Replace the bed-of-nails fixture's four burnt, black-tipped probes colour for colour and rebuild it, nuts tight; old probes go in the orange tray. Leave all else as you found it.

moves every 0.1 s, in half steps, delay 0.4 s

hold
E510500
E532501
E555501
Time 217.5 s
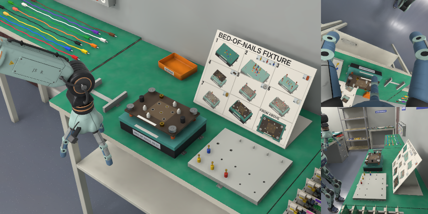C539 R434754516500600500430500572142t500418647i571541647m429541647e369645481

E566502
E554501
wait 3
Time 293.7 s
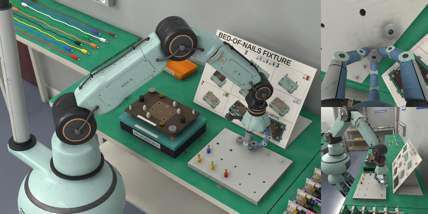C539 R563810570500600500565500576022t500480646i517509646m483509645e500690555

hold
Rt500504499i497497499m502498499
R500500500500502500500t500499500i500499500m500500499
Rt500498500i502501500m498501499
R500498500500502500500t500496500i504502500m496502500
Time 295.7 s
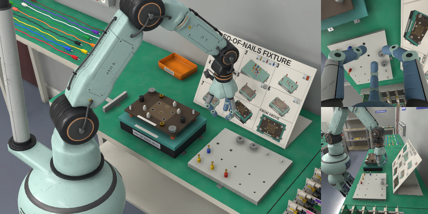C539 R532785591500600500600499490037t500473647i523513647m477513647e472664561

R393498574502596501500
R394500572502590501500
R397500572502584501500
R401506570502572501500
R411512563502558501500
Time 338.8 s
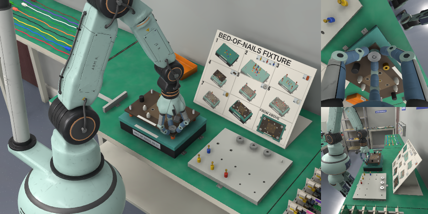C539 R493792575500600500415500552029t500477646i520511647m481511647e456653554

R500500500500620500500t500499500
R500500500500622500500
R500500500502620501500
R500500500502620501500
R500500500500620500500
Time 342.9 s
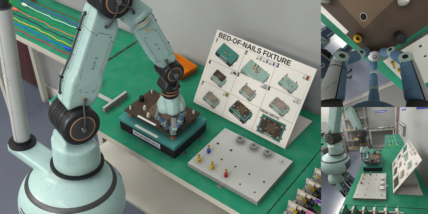C539 R493792575500600500600500498020t500482646i515511646m483506646e456653554

R499498502500380500500i485488491m518496492
R499498502498380499500
R499498502498380499500
R499498502500378500500
R497498500499380502500
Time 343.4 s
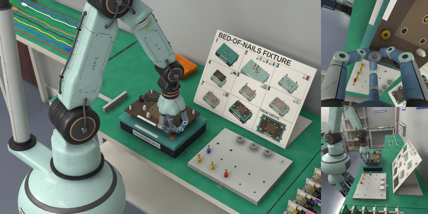C539 R493792575500600501555500583020t500482646i515511646m483506646e456653554

R497498500498378499500
R497498500500378500500
R498498499500380500500
R498498499500378500500
R498498499498378499500
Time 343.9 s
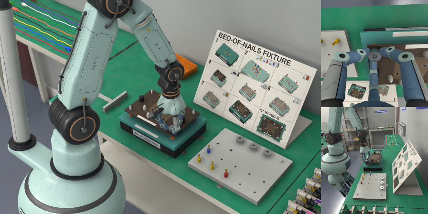C539 R493792576500600500439500579020t500482646i516510646m484507646e456653554

R498498499498386499500
R498498499500430500500
R501498498500474500500
hold
Rm518496491
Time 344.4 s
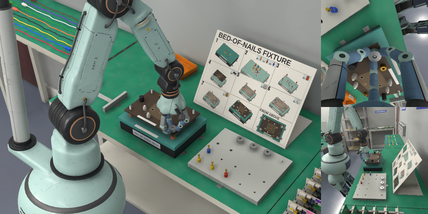C539 R493792576500600500400500492020t500482646i516510646m484507646e456653554

Rt500509496i488492493m513496493
R500500500500506500500t500503499i496497498m505499498
R500502500500518500500t500499500i501500500m499500500
R500500497500556500500t500497500i502501500m497501500
R500500497500596500500t500496500i503502500m496502500
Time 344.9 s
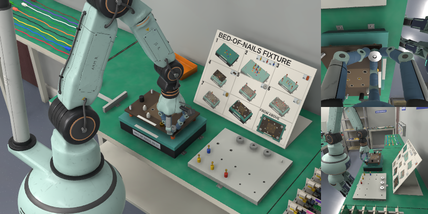C539 R493792576500600500404500471021t500482646i516510646m484507646e456653554

R500502500500616500500
R500500500500620500500
R500500500502622501500m498501500
R500500500502622501500t500499500i501500500m499502500
R500500500500618500500m500502500
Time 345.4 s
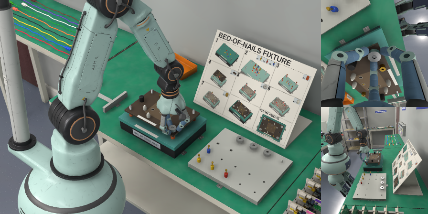C539 R493792575500600499410500543029t500477646i520512647m480509646e456653555

R500500500500618500500
R500500500500622500500
R500500500500620500500
R500500500500620500500
R500500500500620500500
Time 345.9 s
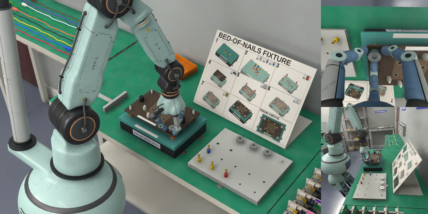C539 R493792575500600500488500599032t500476646i521512647m479511647e456653554

R500500500500622500500
R500500500500620500500
R500500500501618498500
R500500500501622498500
R500500500502622501500
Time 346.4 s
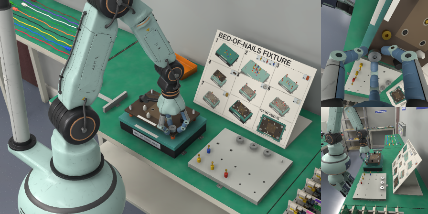C539 R493792575500600500585500553032t500476646i521512647m479512647e456653555

R500500500502618501500
R500500500500620500500
R500500500500620500500
R500500500500622500500
R500500500500622500500
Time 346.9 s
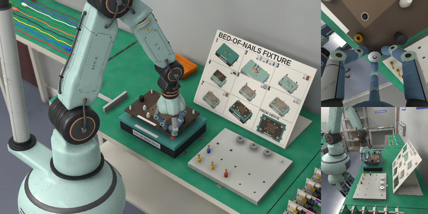C539 R493792575500600500585501448032t500476646i521512647m479512647e456653554

R500500500500620500500
R500500500500620500500
R500500500500620500500
R500500500500612500500
R500500500498568499500
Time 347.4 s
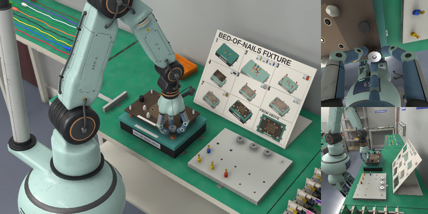C539 R493792575500600500479500402032t500476646i521512647m479512647e456653554

R500500500498524499500
R499500502500504500500
hold
hold
Rt500504500i496497500m504498500
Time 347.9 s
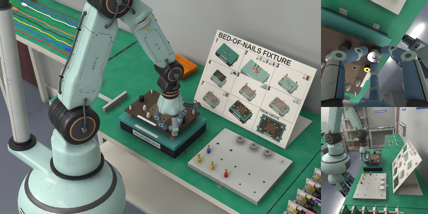C539 R493792575500600500424500435032t500476646i521512647m479512647e456653555

R500500500500498500500
R500500500500496500500t500504500i495497500m504498500
R500500500500486500500t500499500i495497500m505498500
R500500500500446500500i500500499m504498500
R500500500500404500500t500502499i496498498m503499499
R502500501500384500500t500508497i490494495m509496495
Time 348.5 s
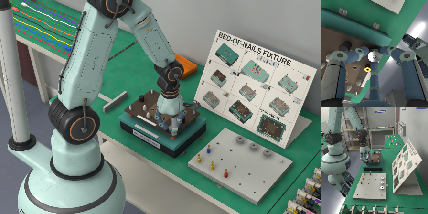C539 R493792576500600500425500434026t500479646i518510647m482510647e456653555

R502500501500378500500t500513496i484490492m515493492
R502500501500380500500t500512495i483489490m517492490
R500498500500380500500
R500498500500380500500
R502498501500380500500
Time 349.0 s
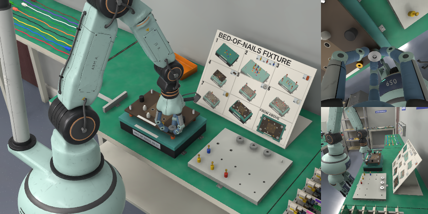C539 R493792576500600500498500400021t500481646i516511647m483508646e456653555

R502498501500380500500m518494491
R502498501500380500500
R502498501500380500500
R502498501500378500500
R502498501500380500500
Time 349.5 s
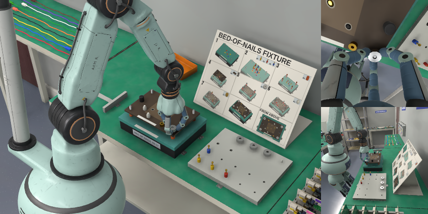C539 R493792575500600500584500445021t500482646i515511646m483507646e456653554

R499498502500378500500
R499498502500378500500
R499498502498380499500i485488491m518495491
R499498502498380499500
R499498502500378500500
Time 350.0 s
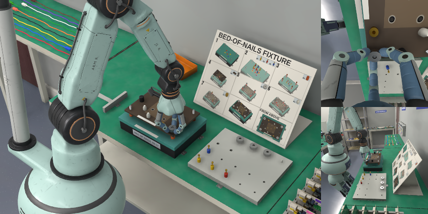C539 R493792575500600501579500561021t500482646i515511646m483507646e456653554

R500498500500378500500
R500498500500378500500
R497498500500380500500
R498498499498380499500
R498498499498378499500
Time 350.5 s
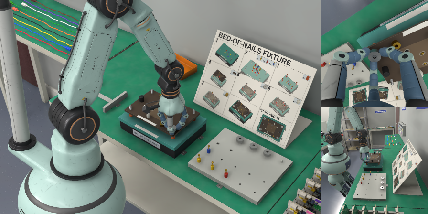C539 R493792575500600500491500600021t500482646i516510646m483507646e456653554

R498498499500380500500i484489491m518496491
R498498499499378502500
R500498500500388500500
R500498500500430500500
R498498499500474500500
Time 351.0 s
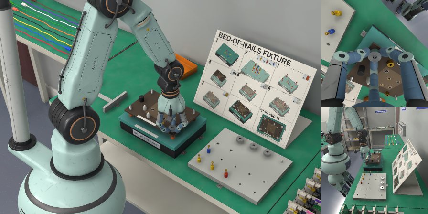C539 R493792576500600500403500524021t500482646i516510646m484508646e456653554

hold
Rt500507497i488492494m512498495
Rt500506498i490494495m510498496
R501500498500504500500t500502500i496498499m504499499
R501500498500516500500t500499500i501500500m499500500
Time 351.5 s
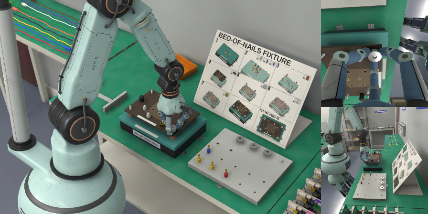C539 R493792576500600500404500471021t500482646i516510647m484508646e456653554

R500500500500558500500t500497500i503501500m498501500
R500500500500598500500t500497499i503502499m497502499
R500500500500616500500
R500500500500620500500i501501500
R500500500500618500500t500499500i501501500
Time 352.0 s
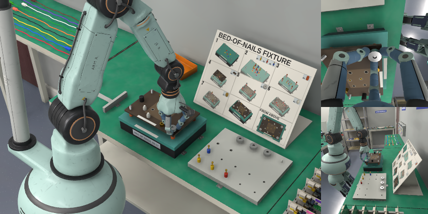C539 R493792576500600500400500500026t500479646i519511647m482509647e456653554

R500500500500620500500t500499501m499501501
R500500500500620500500t500499501i501500500m499501501
R500500500500620500500t500499501
R500500500500620500500m500501500
R500500500500622500500t500499500
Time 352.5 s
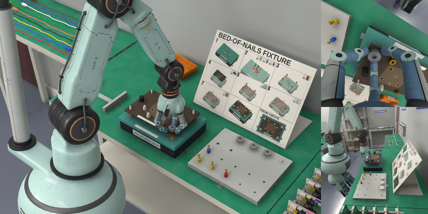C539 R493792576500600500446500584030t500477646i520512646m480511646e456653554

R500500500500622500500
R500500500501620498500
R500500500501620498500
R500500500502622501500
R500500500502622501500
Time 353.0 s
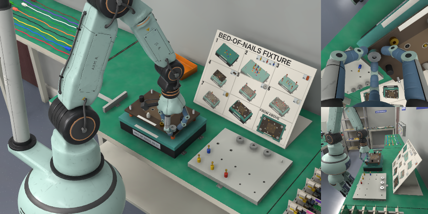C539 R493792576500600500552501585032t500476646i521512646m479512647e456653554

R500500500500622500500
R500500500500620500500
R500500500500618500500
R500500500500620500500
R500500500500620500500
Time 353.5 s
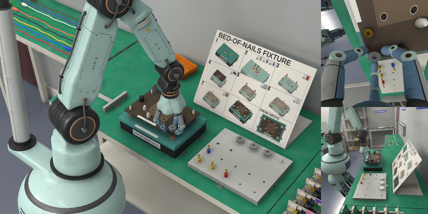C539 R493792576500600500599500489032t500476646i521512646m479512647e456653554

R500500500501620498500
R500500500501622498500
R500500500500620500500
R500500500500620500500
R500500500500622500500
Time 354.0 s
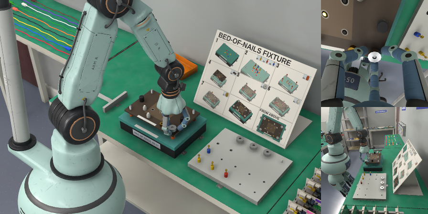C539 R493792576500600500534500406032t500476646i521512646m479512647e456653554

R500500500500612500500
R500500500500570500500
hold
hold
hold
